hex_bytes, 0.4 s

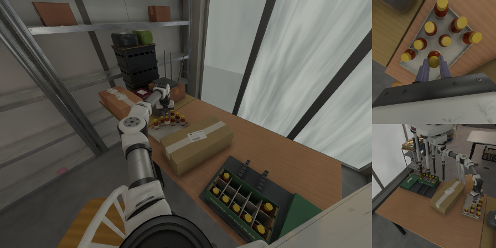R -138 539 703, -3 99 17, 99 0 16, 24. Base. Head -21 41. Camera 668, 0 66 75, 100 0 0

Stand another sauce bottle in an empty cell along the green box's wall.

61B9163FB83080471FD1C800800800800800
